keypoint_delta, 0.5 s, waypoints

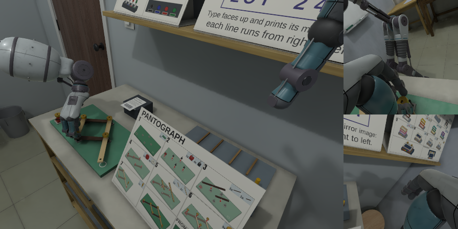R 193 87 174, 0 100 -1, 100 0 7, 119, tips 21 -14 152, 30 130 154, 6 130 155. L -378 542 606, -1 100 -3, 0 3 100, 16, tips 31 -39 152, 34 -79 155, 8 -74 153. Base. Camera 609, 3 58 81, 100 -6 0

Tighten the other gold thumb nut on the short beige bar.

R499500500t500500500 L492499498472501493543501513t501502500i500496500m500495500 B500500500
